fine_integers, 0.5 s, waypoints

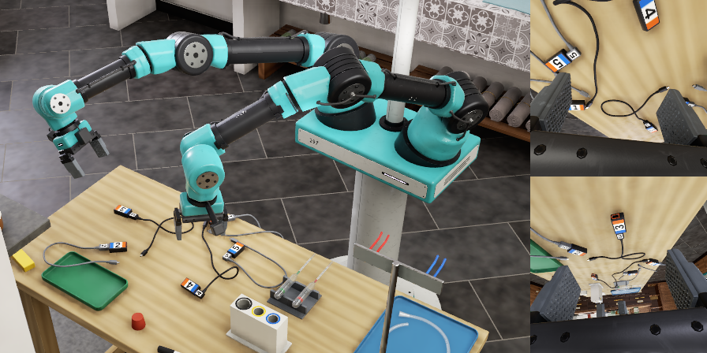R 748 -469 144, -11 50 -86, -98 -21 1, 94. L 755 -64 140, 2 -10 -99, 80 -60 8, 94. Camera 1722 921 1362, -61 -50 -61, -63 77 0
74826,-46869,14371,-21368,17330,5896,9400,75467,-6366,14040,27257,13521,-435,9390

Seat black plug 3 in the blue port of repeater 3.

74833,-46857,14345,-21367,17323,5924,9400,77079,2313,15526,28955,12119,5,9390
